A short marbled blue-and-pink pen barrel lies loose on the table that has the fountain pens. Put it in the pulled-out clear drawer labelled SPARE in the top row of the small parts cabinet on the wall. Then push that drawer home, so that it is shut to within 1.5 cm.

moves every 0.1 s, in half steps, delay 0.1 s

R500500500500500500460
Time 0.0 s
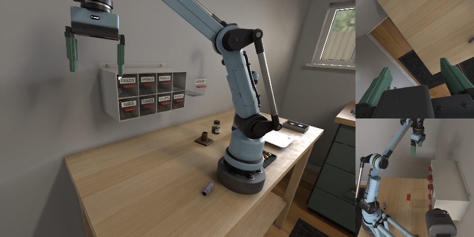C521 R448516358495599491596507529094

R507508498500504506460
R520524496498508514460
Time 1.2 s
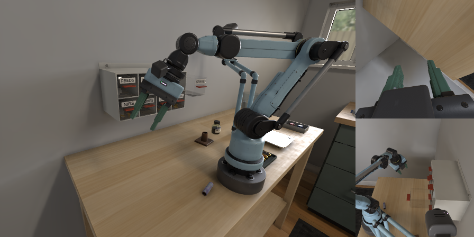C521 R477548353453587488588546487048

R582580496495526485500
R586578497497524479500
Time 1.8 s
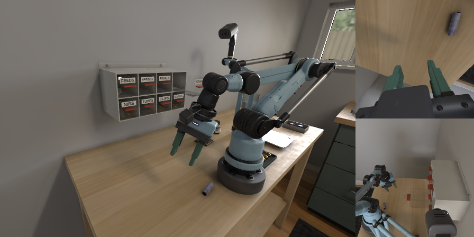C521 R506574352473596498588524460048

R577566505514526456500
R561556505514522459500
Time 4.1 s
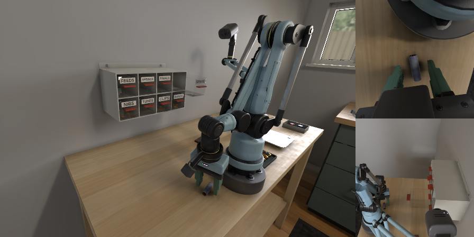C521 R525599354511598516582500443048

hold
hold
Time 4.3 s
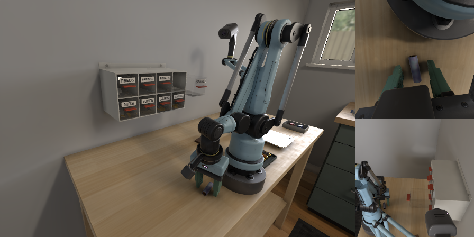C521 R525600354511598516582500443048

hold
R500500500500500500460
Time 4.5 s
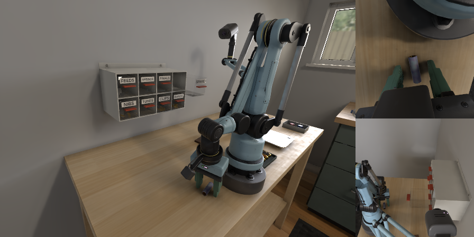C521 R525600354511598516582500443048

R500500500500500500460
R500500500500500500460
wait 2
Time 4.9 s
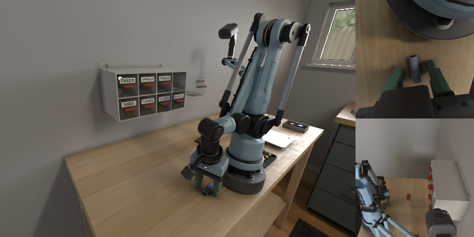C521 R525600354511598516582500443047

R500500500500500500467
hold
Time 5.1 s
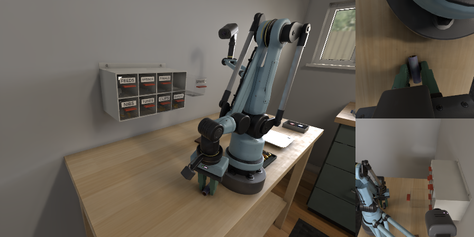C521 R525600354511598516582500443018

hold
R496490502499498502500
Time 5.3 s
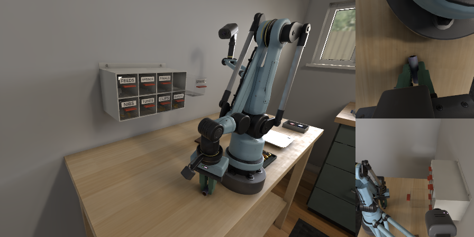C521 R525600354511598516582500443015

R488474505499492507500
R485462508499490510500
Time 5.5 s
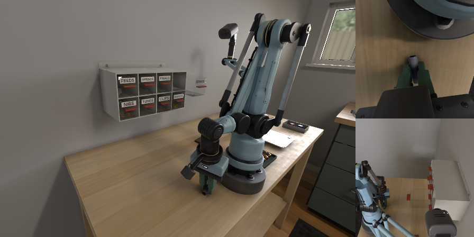C521 R525600354511598516582500443015

R478454513500488513500
R470448517498484514500
